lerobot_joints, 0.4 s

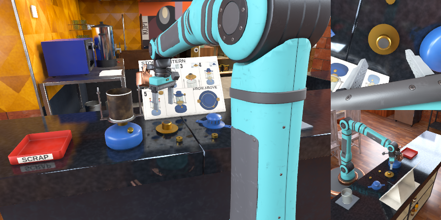R joints 14 2 102 0 76 -31, 650 -151 920, 0 0 -100, -29 96 0, 79. Camera -83 282 1224, 80 -48 -36, -53 -85 -3
{"j1.pos": 14.4, "j2.pos": 1.6, "j3.pos": 102.2, "j4.pos": 0.1, "j5.pos": 76.1, "j6.pos": -31.3, "grip.pos": 72}

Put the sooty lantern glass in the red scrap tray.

{"j1.pos": 10.0, "j2.pos": 3.2, "j3.pos": 90.3, "j4.pos": 0.1, "j5.pos": 86.5, "j6.pos": -23.3, "grip.pos": 83}
